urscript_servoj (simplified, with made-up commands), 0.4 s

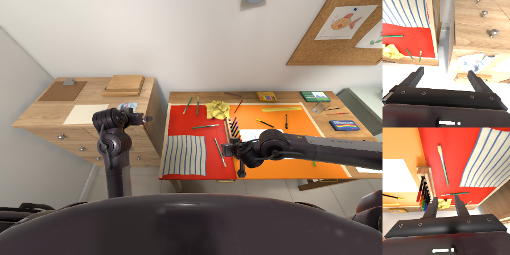R joints 75 67 -109 135 -39 -53 127, 400 -180 920, 56 7 -83, -12 99 0, 40. L joints -7 -6 5 132 7 -85 -15, 494 250 1016, 64 0 -77, 0 100 0, 110. Torso joints 789. Base. Head 0 56. Camera 125 -1 1488, 56 0 -83, 0 -100 0
right: servoj([1.3079, 1.1641, -1.9025, 2.3555, -0.6852, -0.9292, 2.2145])
right: rq_move(162)
left: servoj([-0.1194, -0.1029, 0.0793, 2.3032, 0.1270, -1.4784, -0.2616])
left: rq_move(0)
set_torso([0.789])
set_base([0.000, 0.000, 0.0000])
set_head([-0.0003, 0.9769])

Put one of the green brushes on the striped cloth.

right: servoj([1.2082, 1.0923, -2.0104, 2.1687, -0.3737, -0.8518, 1.9243])
left: servoj([-0.1199, -0.1041, 0.0800, 2.3025, 0.1268, -1.4771, -0.2627])
set_base([0.000, 0.000, 0.0001])
set_head([-0.0026, 0.9766])
